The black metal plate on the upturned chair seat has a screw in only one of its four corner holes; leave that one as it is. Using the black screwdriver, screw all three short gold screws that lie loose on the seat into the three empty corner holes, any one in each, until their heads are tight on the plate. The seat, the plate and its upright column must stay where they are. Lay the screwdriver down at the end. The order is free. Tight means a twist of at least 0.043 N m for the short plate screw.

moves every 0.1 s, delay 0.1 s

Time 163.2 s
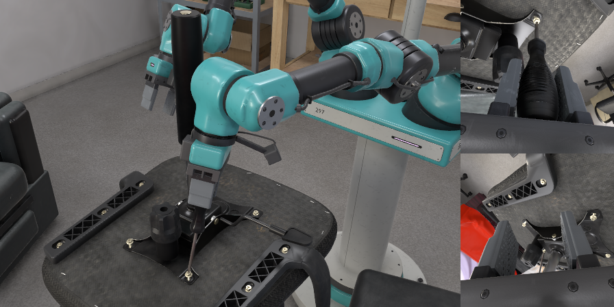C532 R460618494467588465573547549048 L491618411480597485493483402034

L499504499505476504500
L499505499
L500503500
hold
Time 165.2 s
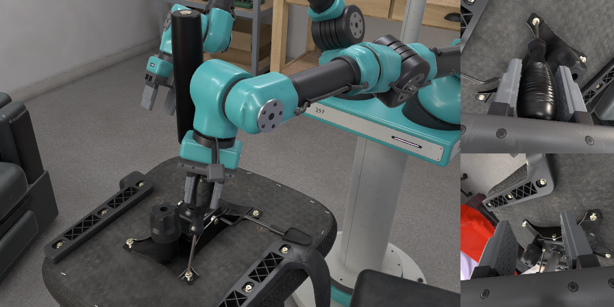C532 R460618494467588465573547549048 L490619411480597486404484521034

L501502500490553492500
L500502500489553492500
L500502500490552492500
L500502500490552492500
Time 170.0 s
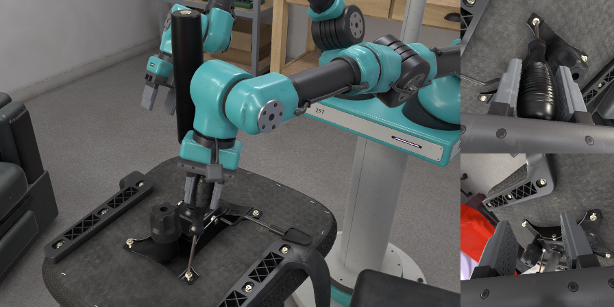C532 R460618494467588465573547549048 L490619411480597486404484524034

L501503500489553492500
L501503500489553492500
L500503500490553492500
L500502499490552492500
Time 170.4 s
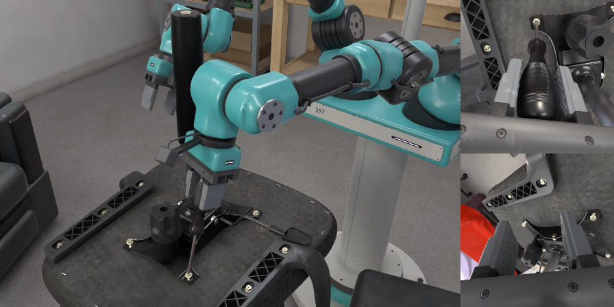C532 R460618494467588465573547549048 L491619412480597485449503586034

L500503499490553492500
L500503499490552492500
L500502500491546493500
L501499500495527496500
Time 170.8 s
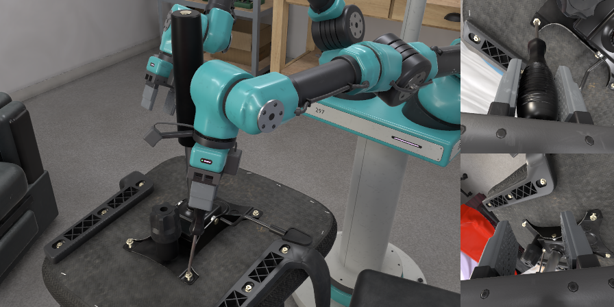C532 R460618494467588465573547549048 L491619411481597485525519595034

L501496501500503500500
L501496501505475504500
L500497501508456506500
L500499500510449507500
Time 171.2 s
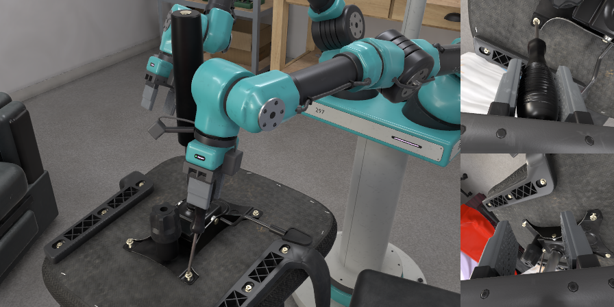C532 R460618494467588465573547549048 L491618412481597485531520593034

L500499500510448508500
L500499500510448508500
L499499501510448508500
L499500500510448508500
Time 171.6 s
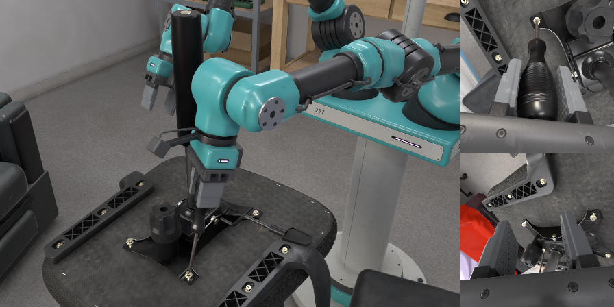C532 R460618494467588465573547549048 L491618412481597486456504590034

L499499500510447508500
L500500500510447507500
L500500500510448507500
L499499499510448508500
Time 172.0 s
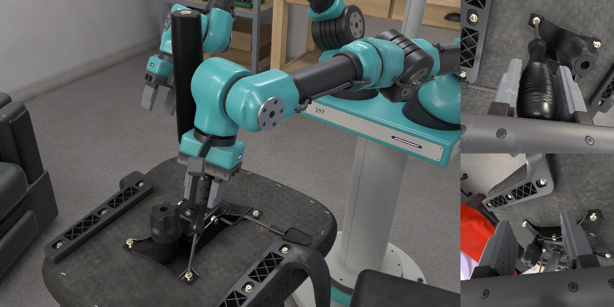C532 R460618494467588465573547549048 L491618412481597485406486532034

L499499499510448508500
L500500500510447508500
L500500500510447508500
L500499500510447508500
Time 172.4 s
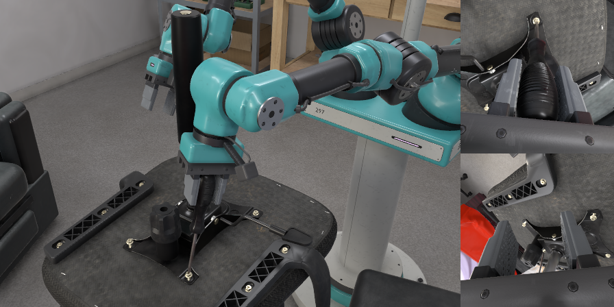C532 R460618494467588465573547549048 L490618411480597485414475455034

L500500500511448508500
L500500500511448508500
L501500499510448508500
L501500499510448507500
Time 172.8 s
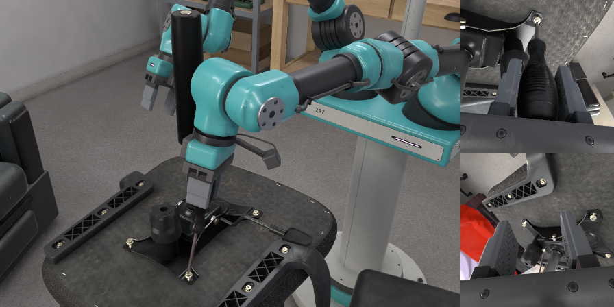C532 R460618494467588465573547549048 L490618411480597485476480405034

L500500499508458506500
L499504500504478503500
L499504500501494501500
hold
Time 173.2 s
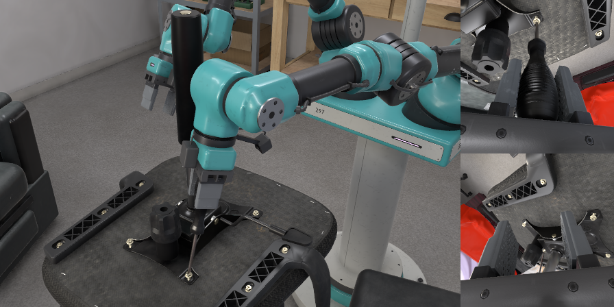C532 R460618494467588465573547549048 L490619411481597484533491406034

L500502500
hold
hold
L500502500496521497500
L500502500492542494500
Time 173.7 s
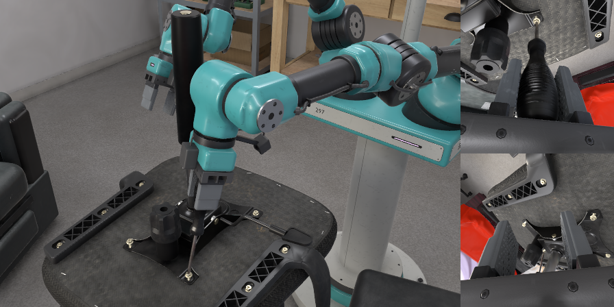C532 R460618494467588465573547549048 L490619411480597484530491405034

L499502500491550492500
L499502500490552492500
L500502501490553492500
L500502500490552492500
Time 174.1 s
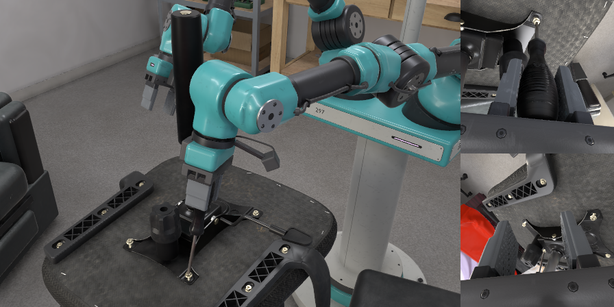C532 R460618494467588465573547549048 L490619411480597485456477413034

L500502501490552492500
L500502501490552492500
L500502500490553492500
L500502500490552492500
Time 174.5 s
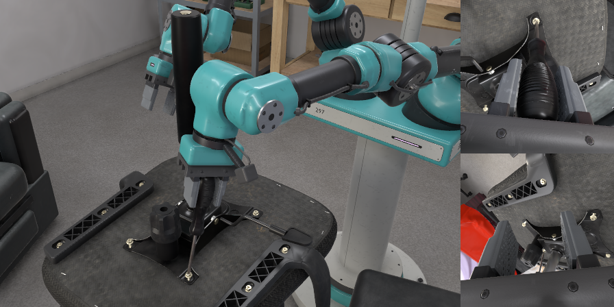C532 R460618494467588465573547549048 L490619411480597485407477472034

L501502500490553492500
L501502500490553492500
L501502500490552492500
L500502500490552492500
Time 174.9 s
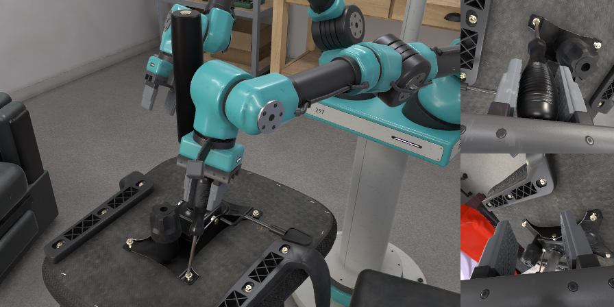C532 R460618494467588465573547549048 L490619411480597486414490550034

L500502500490552492500
L500502500490553492500
L501502500490554492500
L501502500490552493500
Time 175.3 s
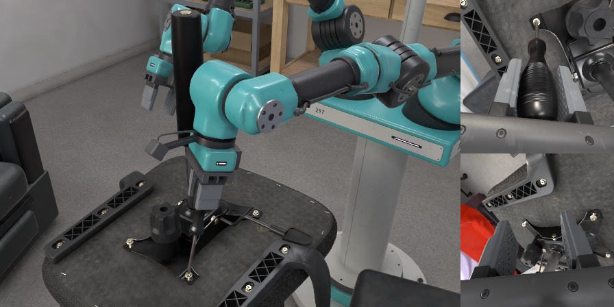C532 R460618494467588465573547549048 L491619411481597486475509596034

L500502499490552493500
L500501499491548493500
L500499500494528495500
L501496501499505499500
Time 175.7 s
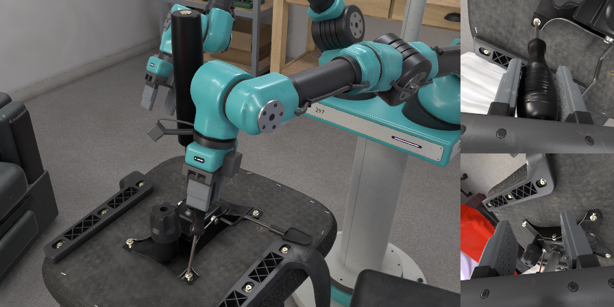C532 R460618494467588465573547549048 L491619411481597485544522587034

L501496501505478503500
L500497501508457507500
L499499501509449508500
L500498501510447508500
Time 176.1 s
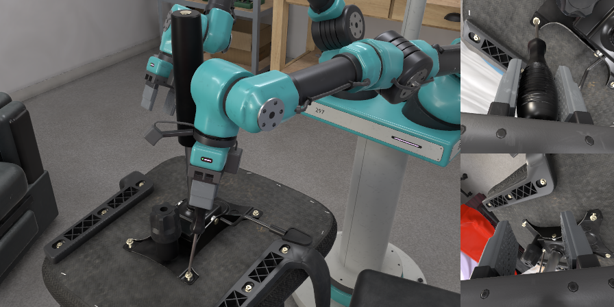C532 R460618494467588465573547549048 L491618412481597485505516599034

L500500500510448508500
L500499500510449508500
L499499500510448508500
L499500500510447508500
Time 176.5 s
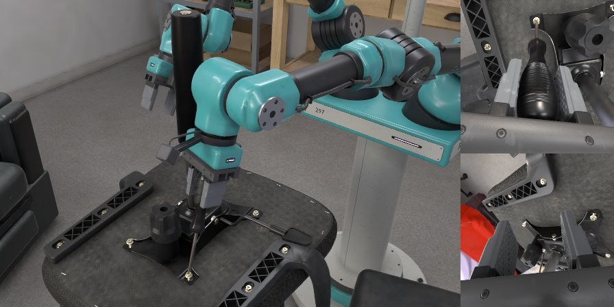C532 R460618494467588465573547549048 L491618412480597485433498574034

L499500500510448507500
L500499499510449507500
L500500500510448508500
L500499500510448508500
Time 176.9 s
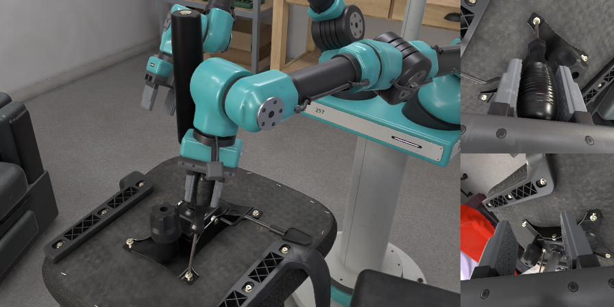C532 R460618494467588465573547549048 L491618412481597485402481505034

L499500500510447508500
L500500499510448508500
L500499499510448508500
L500499499510448508500
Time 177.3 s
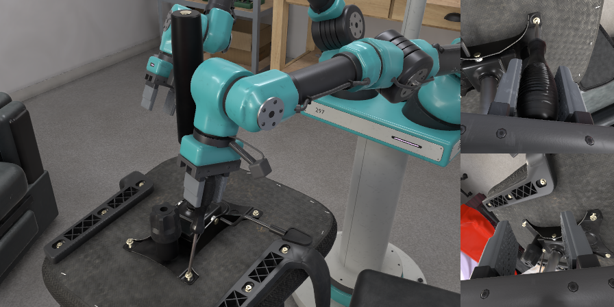C532 R460618494467588465573547549048 L491618411480597485432475431034

L500500500510448508500
L501500500511447508500
L500500500510449508500
L500501499508457506500
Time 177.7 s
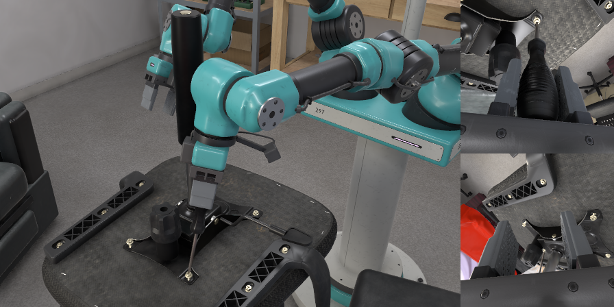C532 R460618494467588465573547549048 L491618411480597485503485401034

L499503499505476503500
L499505499502492501500
hold
hold
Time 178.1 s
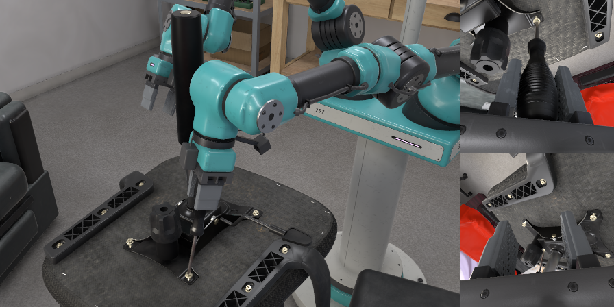C532 R460618494467588465573547549048 L490619411480597485534492406034

L500502500496521497500
L500502500492542494500
L500502501490551492500
L499502501490552492500
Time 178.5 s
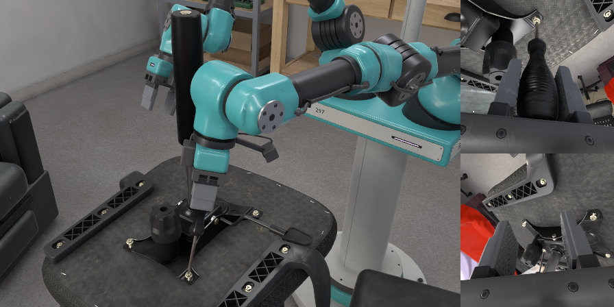C532 R460618494467588465573547549048 L490619411480597485494483402034

L499502501490552492500
L500502500490553492500
L500502500490553492500
L500502500490552492500
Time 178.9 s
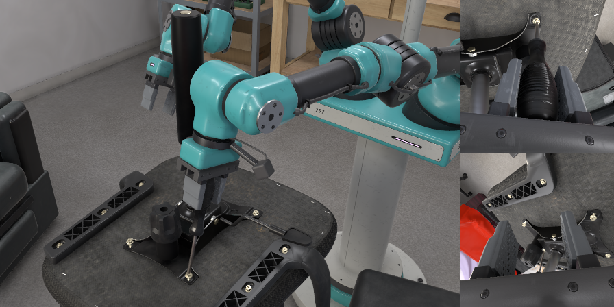C532 R460618494467588465573547549048 L490619411480597485426475438034

L500502501490553492500
L500502500490553492500
L500502500490553492500
L501503500490553492500
